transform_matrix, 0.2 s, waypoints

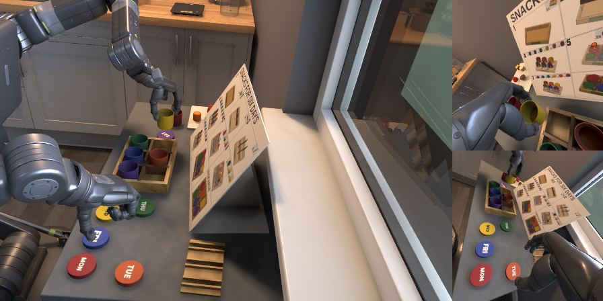R 442 -346 141, 0 0 -100, 64 77 0, 62, tips 15 8 124, 24 85 126, 6 85 126, -10 40 66, -21 39 59. L 503 110 126, 0 0 -100, -74 -67 0, 45, tips 15 -15 124, 24 -75 125, 6 -75 125, -10 -43 56, -22 -42 51. Base. Camera 597 -821 641, 8 82 -56, 100 -5 8
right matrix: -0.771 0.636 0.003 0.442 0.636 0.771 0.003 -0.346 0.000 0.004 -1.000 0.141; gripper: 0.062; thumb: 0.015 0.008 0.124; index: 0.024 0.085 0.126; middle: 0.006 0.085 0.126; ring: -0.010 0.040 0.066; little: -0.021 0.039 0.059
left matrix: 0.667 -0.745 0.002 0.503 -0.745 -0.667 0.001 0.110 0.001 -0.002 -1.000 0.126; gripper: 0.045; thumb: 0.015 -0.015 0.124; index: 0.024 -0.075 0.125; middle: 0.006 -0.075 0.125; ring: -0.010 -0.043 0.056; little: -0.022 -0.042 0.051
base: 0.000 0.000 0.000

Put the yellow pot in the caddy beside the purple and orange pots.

right matrix: -0.779 0.627 0.001 0.442 0.627 0.779 0.001 -0.345 0.000 0.001 -1.000 0.142; gripper: 0.063; thumb: 0.015 0.007 0.124; little: -0.022 0.039 0.059
left matrix: 0.667 -0.745 0.005 0.496 -0.745 -0.667 0.004 0.005 0.001 -0.006 -1.000 0.125; gripper: 0.031; thumb: 0.016 -0.024 0.124; index: 0.024 -0.071 0.125; middle: 0.006 -0.071 0.124; little: -0.021 -0.040 0.052
base: 0.000 -0.001 0.001
